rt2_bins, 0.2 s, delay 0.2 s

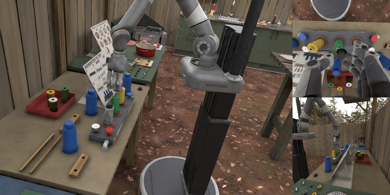R 512 38 233, 0 0 -100, 27 96 0, 21, tips 0 -22 175, 30 19 177, 0 22 178, -30 17 177. Base. Camera 476 1195 813, -10 -87 -48, -99 5 12

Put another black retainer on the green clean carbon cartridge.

0 128 127 126 128 128 128 245 128 128 128 128 128 128 128 128 128 128 128 128 128 128 128
